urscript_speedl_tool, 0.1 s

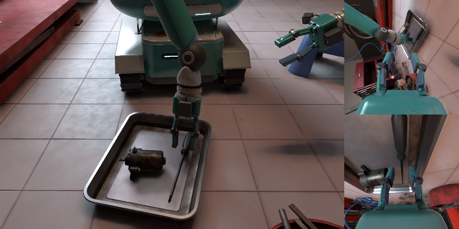R 32 502 565, -8 95 -30, 97 0 -25, 36. L 289 285 675, -89 42 -15, 42 91 7, 48. Camera 566, 0 58 81, 100 0 0

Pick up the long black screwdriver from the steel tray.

speedl(in_tool([0.006, 0.000, 0.096, -0.08, 0.03, 0.02]), a=5) # right
rq_move(159) # right
speedl(in_tool([0.000, 0.000, 0.000, 0.00, 0.00, 0.00]), a=5) # left
rq_move(127) # left
